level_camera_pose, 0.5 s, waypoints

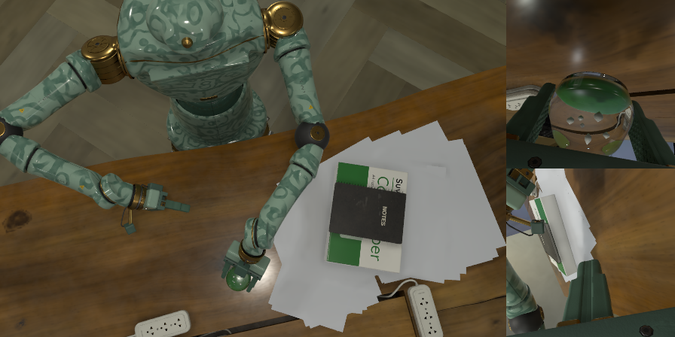R -195 1158 155, 85 50 -14, -50 86 8, 0. L -50 1211 -42, -30 77 -57, 88 -1 -47, 69. Camera 1286, 0 97 23, 100 0 0
R451789289585550486450586508000 L488803240470577443588499453069

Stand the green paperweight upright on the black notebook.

R451789289585550486450586508001 L507791249472577442590499456060
